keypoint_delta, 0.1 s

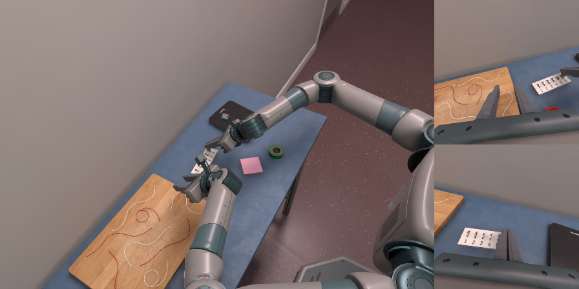R -51 995 850, -63 72 29, 42 0 91, 2. L -137 933 627, -58 67 47, 62 0 78, 38. Base. Camera 1049, -1 76 65, 100 2 0

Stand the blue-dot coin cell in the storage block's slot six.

R500503501502500503498500495 L500500500 B500500500
